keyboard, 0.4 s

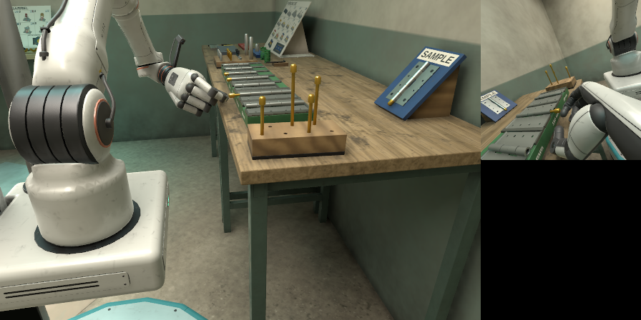R -42 272 970, 88 48 -2, 8 -17 -98, 12, tips 24 43 155, 25 90 157, 8 63 104, -14 57 93, -30 56 85. Base. Camera 1118, -1 43 90, 100 2 0

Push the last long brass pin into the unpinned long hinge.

> d13 r1 w2 x1 middle 1 -1 1
